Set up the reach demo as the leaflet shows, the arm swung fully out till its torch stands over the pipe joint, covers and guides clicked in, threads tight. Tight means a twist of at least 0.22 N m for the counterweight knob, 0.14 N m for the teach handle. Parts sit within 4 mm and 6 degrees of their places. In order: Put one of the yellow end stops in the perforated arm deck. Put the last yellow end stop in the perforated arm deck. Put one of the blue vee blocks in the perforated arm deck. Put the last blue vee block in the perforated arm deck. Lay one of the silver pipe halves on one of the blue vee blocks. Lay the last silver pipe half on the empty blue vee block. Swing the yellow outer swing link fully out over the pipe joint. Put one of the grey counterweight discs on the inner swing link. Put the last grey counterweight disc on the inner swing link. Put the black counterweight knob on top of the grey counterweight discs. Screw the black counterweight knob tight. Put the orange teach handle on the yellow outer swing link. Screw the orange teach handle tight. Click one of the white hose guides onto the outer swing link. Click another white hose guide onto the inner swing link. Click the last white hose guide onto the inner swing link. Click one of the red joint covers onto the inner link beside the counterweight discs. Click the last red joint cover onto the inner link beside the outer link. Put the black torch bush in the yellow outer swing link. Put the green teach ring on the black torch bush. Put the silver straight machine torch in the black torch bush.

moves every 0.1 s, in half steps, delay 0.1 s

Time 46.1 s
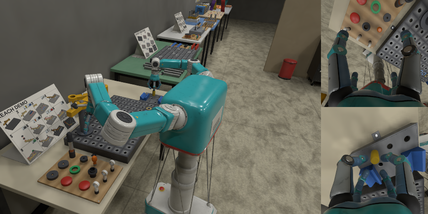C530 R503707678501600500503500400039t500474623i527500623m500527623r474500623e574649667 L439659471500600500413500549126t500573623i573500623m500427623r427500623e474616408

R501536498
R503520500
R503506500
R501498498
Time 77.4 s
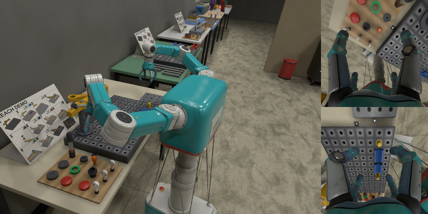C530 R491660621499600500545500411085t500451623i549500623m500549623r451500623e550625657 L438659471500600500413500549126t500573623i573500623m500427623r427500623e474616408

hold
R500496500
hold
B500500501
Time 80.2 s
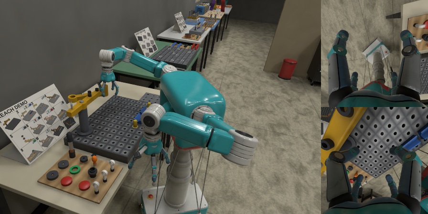C530 R434658553500600499595500470085t500451623i549500623m500549623r451500623e452622624 L505659410500600500404500471126t500573623i573500623m500427623r427500623e571616391

B500532577
B500535565
B499537563
B499539561
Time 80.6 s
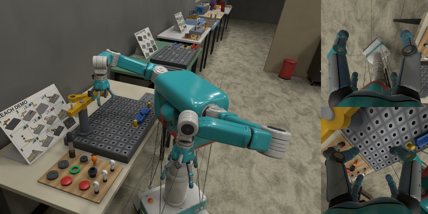C530 R431658527500600499600500493085t500451623i549500623m500549623r451500623e433622600 L534659405500600500414500449126t500573623i573500623m500427623r427500623e602616401

L500498497 B499541549
B499542546
B499544539
L500498500 B499546527
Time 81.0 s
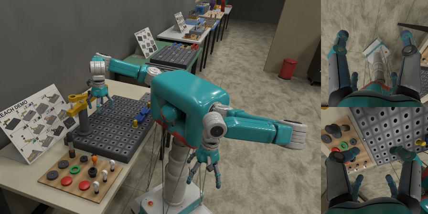C530 R433658509500600499600500509085t500451623i549500623m500549623r451500623e422622579 L553659404500600500423500436126t500573623i573500623m500427623r427500623e623616412

B499547517
R501496506 B499548511
L502496501
hold
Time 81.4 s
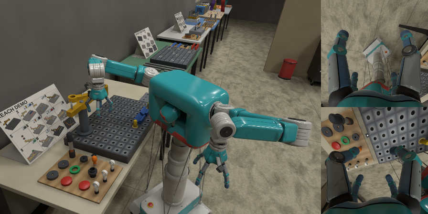C530 R433658503500600499599500513085t500451623i549500623m500549623r451500623e419622571 L558659404500600500426500433126t500573623i573500623m500427623r427500623e629616417

hold
hold
L502496501500502500500
hold
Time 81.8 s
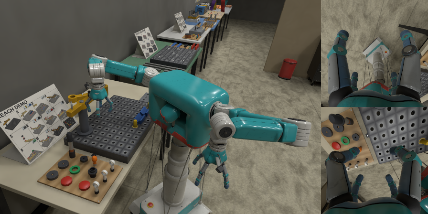C530 R433658503500600499599500513085t500451623i549500623m500549623r451500623e419622572 L558659404500600500426500433126t500573623i573500623m500427623r427500623e629615417

hold
hold
R488484499t500496500i504500500m500504500r496500500 B500500500
R473470500
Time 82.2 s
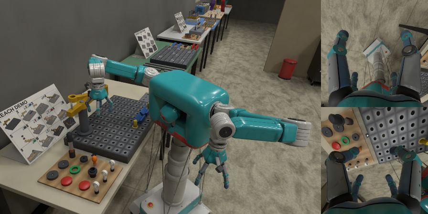C530 R433658504500600499599500513085t500451623i549500623m500549623r451500623e419622572 L558659404500600500425500434126t500573623i573500623m500427623r427500623e629615417

R450462501r497500500e507472507
R431462500e508472503 L509498501
R418458508e508472506
R406462522e507474510 L503498502
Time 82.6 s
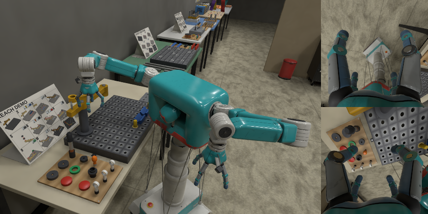C530 R420650504500600499599500513092t500447623i553500623m500553623r448500623e420618573 L558659404500600500425500434126t500573623i573500623m500427623r427500623e628616417

R400462535500500503500e506480516 L496498499
R402462541498500506500e506478519
R409460549492502511500e508478537 L502496501
R414462559486502517500e505486552 L500496503
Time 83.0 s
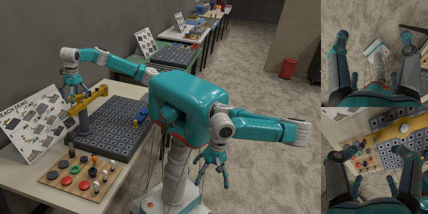C530 R399643511498600498599502513092t500447623i553500623m500553623r448500623e421613575 L558659404500600500425500434126t500573623i573500623m500427623r427500623e629616417

R416466568481504521500
R418468572478504524500
R426470577476504527500
R432474582474504526500 L502496501
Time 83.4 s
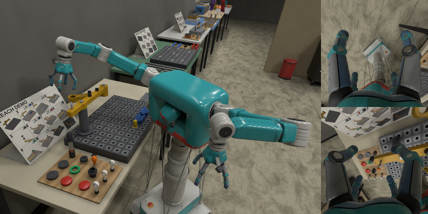C530 R381636525483597484598519509092t500447623i553500623m500553623r448500623e422611589 L558659404500600500425500434126t500573623i573500623m500427623r427500623e629616417

R436480587475504524500
R438486591475504524500
R445492596474504526500
R450498599474504526500
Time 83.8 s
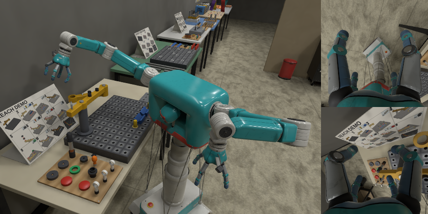C530 R367633544464587467592538501092t500447623i553500623m500553623r448500623e426614609 L558659404500600500425500434126t500573623i573500623m500427623r427500623e629616417

R456508601475504524500
R462518603475504524500
R467528602474502523500
R474538599474502523500
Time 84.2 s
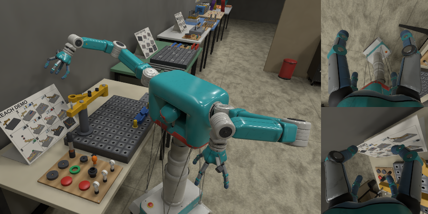C530 R358636565448572454584554490092t500447623i553500623m500553623r448500623e438618629 L558659404500600500425500434126t500573623i573500623m500427623r427500623e629616417

R479548595473502525500
R484556589474502523500
R488560580477504523500e541514536
R492560567478502521500
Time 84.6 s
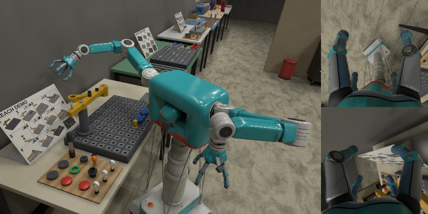C530 R353647585437552443573564477092t500447623i553500623m500553623r448500623e452617641 L558659404500600500425500434126t500573623i573500623m500427623r427500623e629616417

R495562555479500519500
R497566549482502519500
R497564542483502517500e510558517
R498552530488502514500e503550510
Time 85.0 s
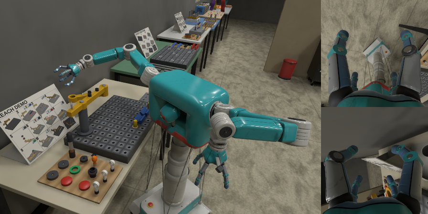C530 R352661595430533437563569465092t500447623i553500623m500553623r448500623e457626647 L558659404500600500425500434126t500573623i573500623m500427623r427500623e629615417

R500532517493500510500e505534506
R500520507495500507500e499522502
R501518506495500504500e494512498
R501518506495500504500e495498497
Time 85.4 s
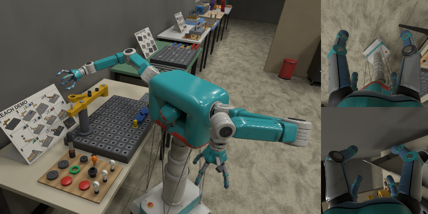C530 R352669598427525436559571461092t500447623i553500623m500553623r448500623e457634649 L558659404500600500425500434126t500573623i573500623m500427623r427500623e629615417

R505516503495496504500e487480491
R504516501495496504500e473454479
R499522502495500504500e463450469 L500498500
R494524501494502505500e465468470
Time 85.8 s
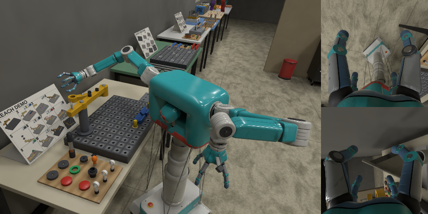C530 R352673600428520434557571459092t500447623i553500623m500553623r448500623e454629646 L558659404500600500425500434126t500573623i573500623m500427623r427500623e629616417

R497520505494502505500e472488478
R499526504490502507500e461488468
R499542502486500510500e438494446
R494552501484500513500e425512433
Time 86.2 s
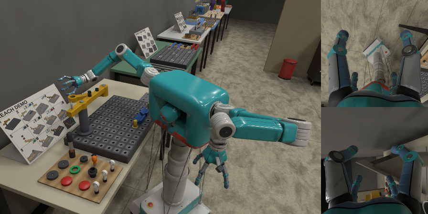C530 R352679601426512434553571454092t500447623i553500623m500553623r448500623e446625640 L558659404500600500425500434126t500573623i573500623m500427623r427500623e629615417

R497554500485502511500e434532441
R499546502487502508500e452540457
R500526500492500504500e475530477
R500510500
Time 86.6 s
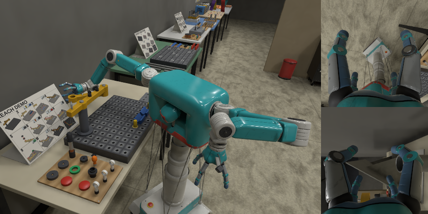C530 R351689601425501434547571447092t500447623i553500623m500553623r448500623e433630628 L558659404500600500425500434126t500573623i573500623m500427623r427500623e629615417

hold
hold
R503514500
R504536498e488528489
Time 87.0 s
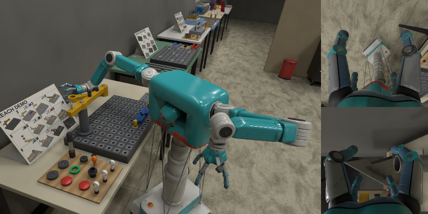C530 R350690601425500434547571447092t500447623i553500623m500553623r448500623e432632627 L558659404500600500425500434126t500573623i573500623m500427623r427500623e629615417

R502558497499502502500e482552485
R501570496e482564485
R497568493e489566485
R493558493e494560488
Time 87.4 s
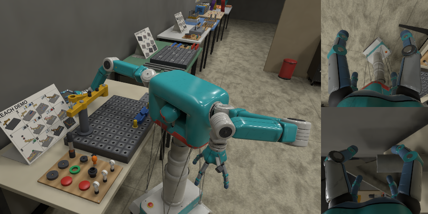C530 R350703600425499434546571447092t500447623i553500623m500553623r448500623e428641624 L558659404500600500425500434126t500573623i573500623m500427623r427500623e629616417

R493544495e499550494
R497528498
R500512500
hold
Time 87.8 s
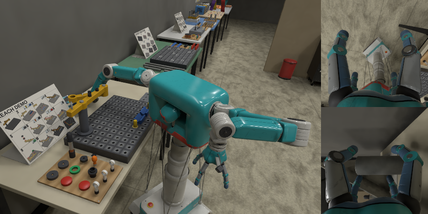C530 R349712599425499434546571447092t500447623i553500623m500553623r448500623e427652622 L558659404500600500425500434126t500573623i573500623m500427623r427500623e629616417

hold
hold
R497492500t500507500i494500500m500494500r505500500
R497490500
